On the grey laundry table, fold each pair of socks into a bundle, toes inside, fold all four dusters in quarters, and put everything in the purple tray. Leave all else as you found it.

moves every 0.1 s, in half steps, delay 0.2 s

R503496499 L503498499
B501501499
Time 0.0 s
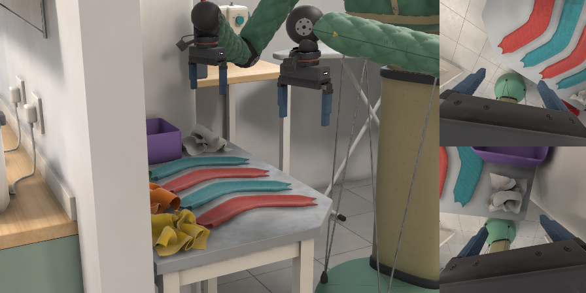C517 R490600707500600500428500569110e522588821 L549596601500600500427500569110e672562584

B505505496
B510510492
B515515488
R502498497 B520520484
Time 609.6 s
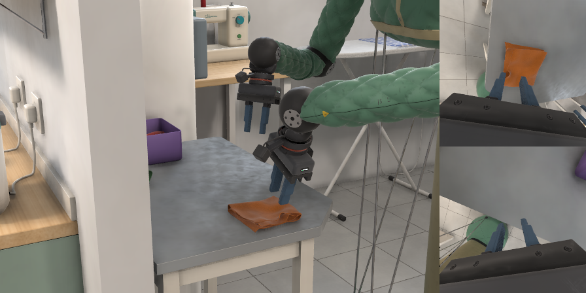C517 R523621665487596476412500547036e584592789 L531624557484594531459465584030e644536478

hold
L498500512494500498503
L493502522488500494507
L489504528484500493500
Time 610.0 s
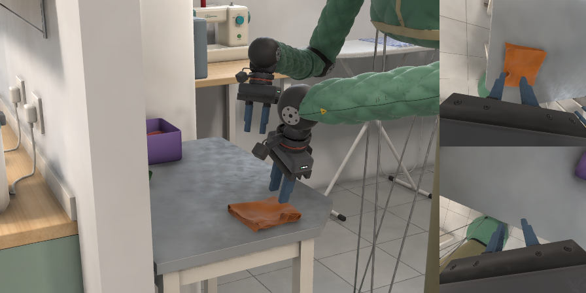C517 R523620664487596476412500547036e584592789 L531624556484594530458466584030e644536478

L487504530484500493504
L487506532486500494500
L487508534486500492503
L489508532484500491500
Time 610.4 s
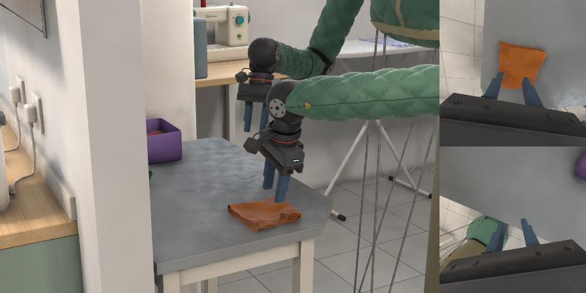C517 R523621665487596476412500547036e584592789 L528625562489597521457477587041e636541481

L489508528484500493504
L491510524484500493500
L493512520486500494500
L496514514490500496500
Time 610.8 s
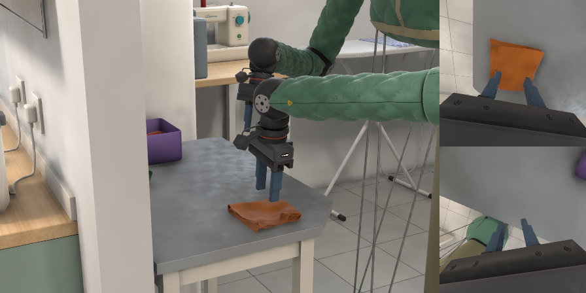C517 R523621665487596476412500547036e584592789 L526628568495599510456489589048e627547486

L498518510494500498500
L500524506494500498500
L500526506
L498524506496500498500
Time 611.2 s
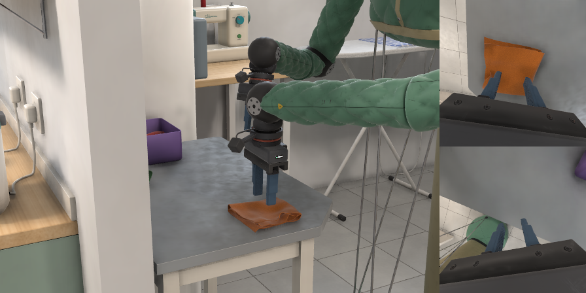C517 R523621665487596476412500547036e584592789 L524632570498600503456496590048e621552490

L500520502496500498500e482508511
L500516502
L502512502
L502510502
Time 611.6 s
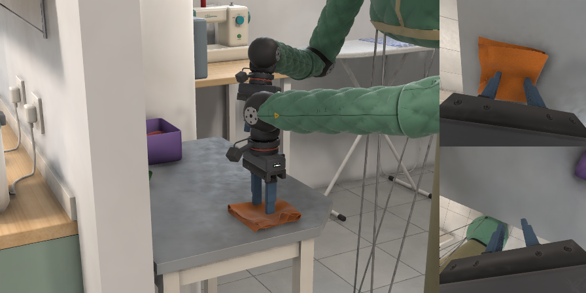C517 R523621665487596476412500547036e584592789 L524638571500600500456500590048e619554492

L502506502
L502502502
hold
hold
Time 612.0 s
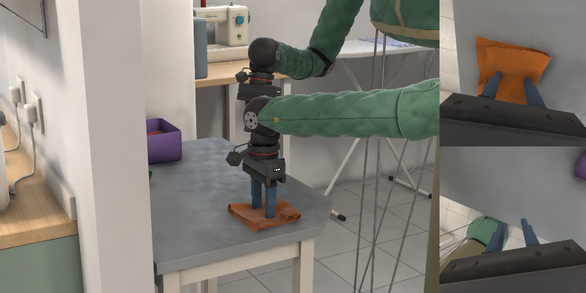C517 R523620665487596476412500547036e584592789 L524640571500600500456500590048e618555493

L502502496
L504502488
L505502482
L507502480
L507502476
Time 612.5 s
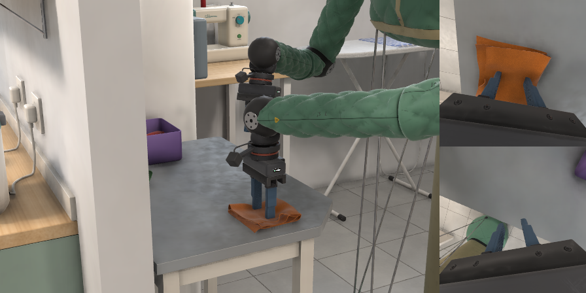C517 R523621665487596476412500547036e584592789 L524640570500600500456500590048e619555492

L509502474
L509502472
L509502472
L509502472
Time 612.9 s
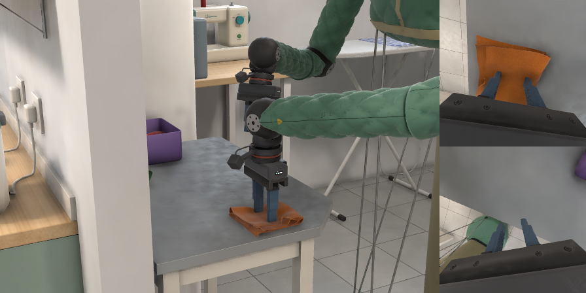C517 R523621665487596476412500547036e584592789 L525640566500600500456499590048e621553490

L509502472
L509502472
L507502474
L507502474
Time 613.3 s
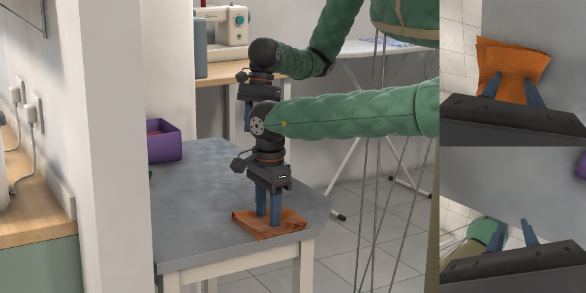C517 R523621665487596476412500547036e584592789 L526640560500600500456499590048e624550488

L507502476
L507502478
L507502482
L507502484e500492496
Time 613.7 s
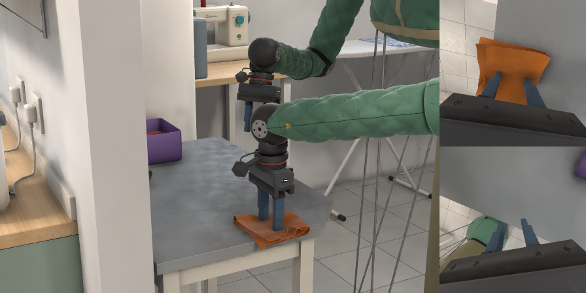C517 R523621665487596476412500547036e584592789 L527640554500600500456499590048e627548486

L506502488
L504502492
hold
hold
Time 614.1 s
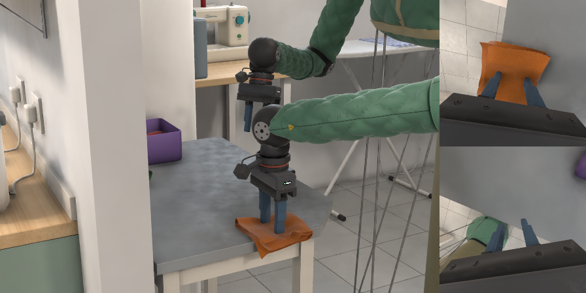C517 R523620665487596476412500547036e584591789 L528640551500600501456499590048e628546485

hold
L504500498
L504490498502500502500
L504480496508500504503
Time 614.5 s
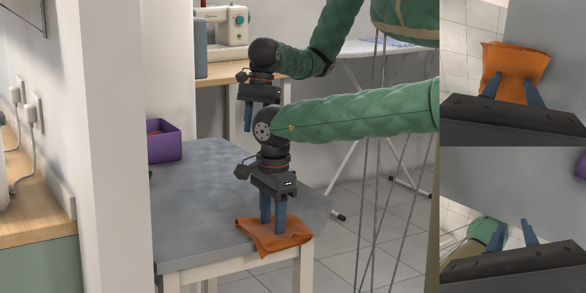C517 R523621665487596476412500547036e584592789 L528640551500600501456499590048e628546485

L502468496510500506500
L504462496510500506500
L504460496510500504500
L504462496512500504500
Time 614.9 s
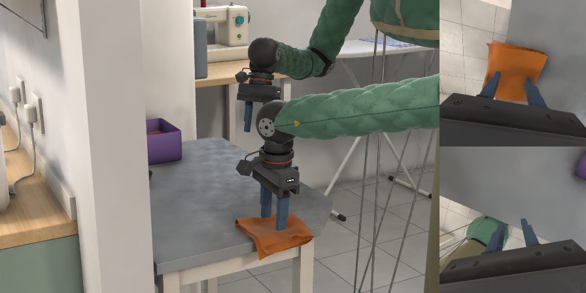C517 R523620664487596476412500547036e584592789 L528635550496600506456493589051e632543483

L502468496512500506500
L504476494512500506505
L506484490516500507500
L508490486520500511505
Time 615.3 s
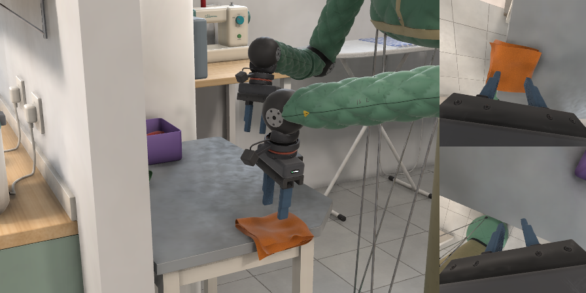C517 R523620665487596476412500547036e584591789 L529629549492599514456484588056e637539480

L511492484524500513500
L513492478524500511504
L515492475524500511500
L515494476524500513504
